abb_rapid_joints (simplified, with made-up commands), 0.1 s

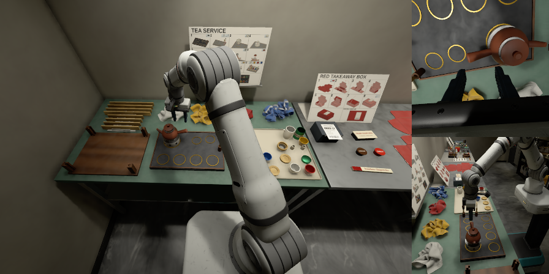R joints -28 44 83 0 54 35, 607 297 198, -1 0 -100, 11 99 0, 46. Torso joints 581. Base. Camera 0 152 806, 63 1 -78, 2 -100 0
MoveAbsJ [-28.4,43.9,82.9,0.4,53.5,34.7], v10, fine, tool0;
g_MoveTo 45.6;
Set_torso [580.7];
Set_base [0.0,0.0,0.0];

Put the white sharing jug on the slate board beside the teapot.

MoveAbsJ [-23.5,41.5,87.9,0.4,51.0,33.3], v400, fine, tool0;
g_MoveTo 67.6;
Set_base [0.2,0.0,0.0];
